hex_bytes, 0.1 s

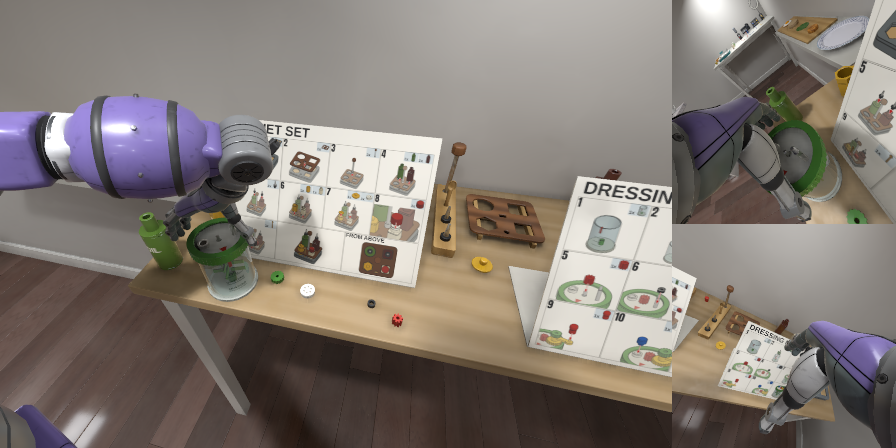R 380 99 157, 0 100 0, 47 0 88, 96, tips 15 -12 123, 21 106 124, 4 106 125, -13 107 122. L -218 390 401, 0 100 0, 97 0 -25, 96, tips 15 22 118, 21 -116 118, 4 -116 119, -12 -117 116. Base. Head 28 42. Camera 1425, 0 67 74, 100 0 0

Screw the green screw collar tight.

800800800800800800000800800800800800800800800800800800800800800800800800800000800800800800800800800800800800800800800800800800800
